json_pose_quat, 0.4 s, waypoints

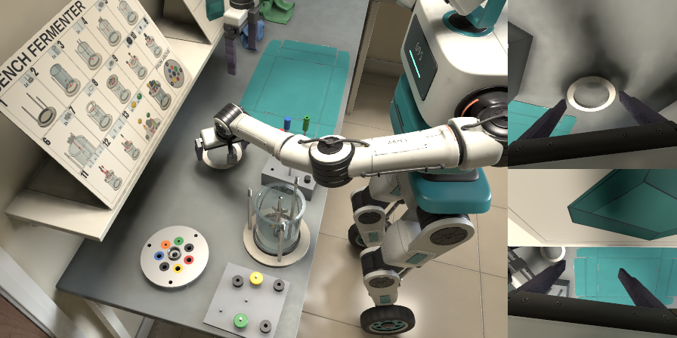R 550 -240 232, 0 0 -100, -39 -92 0, 128. L 609 -49 32, 15 -41 -90, 94 35 0, 128. Base. Camera 501 791 973, 1 -63 -77, -100 -2 0
{"right": {"position": [0.550, -0.240, 0.232], "rotation": [0.002, -0.980, 0.199, 0.000], "gripper": 0.128}, "left": {"position": [0.609, -0.049, 0.032], "rotation": [0.184, 0.556, 0.800, -0.129], "gripper": 0.128}, "base": [0.000, 0.000, 0.000]}

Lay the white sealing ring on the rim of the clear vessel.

{"right": {"rotation": [0.002, -0.979, 0.202, -0.001]}, "left": {"position": [0.611, -0.056, 0.019], "rotation": [0.182, 0.557, 0.801, -0.124]}}
